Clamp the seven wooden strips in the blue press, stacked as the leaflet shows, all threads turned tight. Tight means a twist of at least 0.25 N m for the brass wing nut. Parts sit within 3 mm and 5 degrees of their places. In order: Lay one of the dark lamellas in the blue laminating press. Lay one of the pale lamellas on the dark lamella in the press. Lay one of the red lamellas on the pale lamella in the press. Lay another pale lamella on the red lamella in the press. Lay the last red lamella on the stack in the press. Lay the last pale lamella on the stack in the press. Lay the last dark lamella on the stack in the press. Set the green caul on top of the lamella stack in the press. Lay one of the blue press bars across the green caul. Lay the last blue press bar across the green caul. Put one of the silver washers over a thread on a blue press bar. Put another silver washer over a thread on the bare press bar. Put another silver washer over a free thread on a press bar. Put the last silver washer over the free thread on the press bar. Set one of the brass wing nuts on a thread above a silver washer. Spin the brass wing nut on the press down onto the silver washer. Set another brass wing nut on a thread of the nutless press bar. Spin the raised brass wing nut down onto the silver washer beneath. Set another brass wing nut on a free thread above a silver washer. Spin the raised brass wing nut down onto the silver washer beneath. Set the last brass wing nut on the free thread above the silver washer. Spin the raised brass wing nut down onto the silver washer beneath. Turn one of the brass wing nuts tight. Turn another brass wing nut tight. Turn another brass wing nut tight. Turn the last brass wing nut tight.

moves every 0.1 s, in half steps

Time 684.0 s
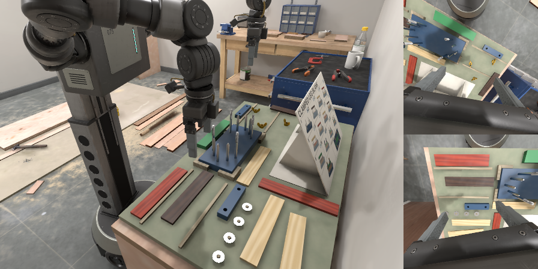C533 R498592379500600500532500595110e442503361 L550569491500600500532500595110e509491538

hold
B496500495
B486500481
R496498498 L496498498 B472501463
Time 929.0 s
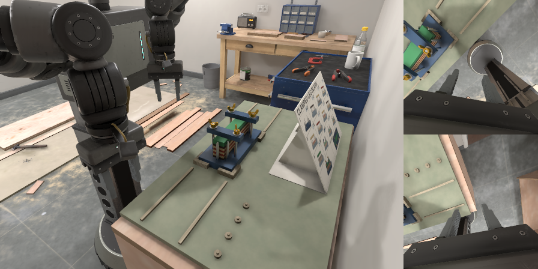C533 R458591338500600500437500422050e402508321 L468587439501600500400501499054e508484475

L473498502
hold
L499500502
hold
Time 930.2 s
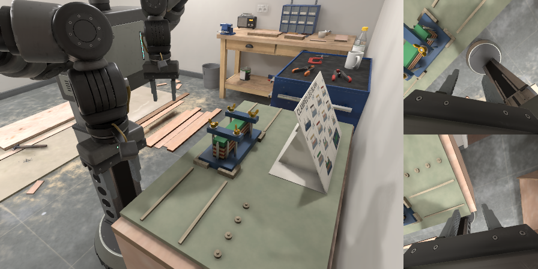C533 R458591338500600500437500422050e402508321 L466587439500600500400500499054e507484473

hold
hold
hold
hold
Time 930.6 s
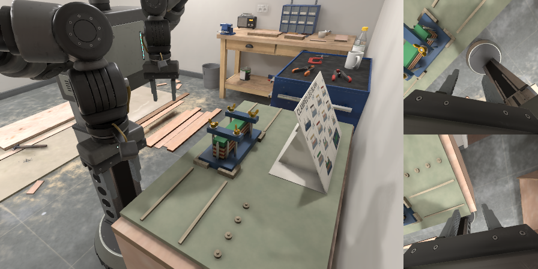C533 R458591338500600500437500422050e402508321 L466587439500600500400500500054e507484473

done
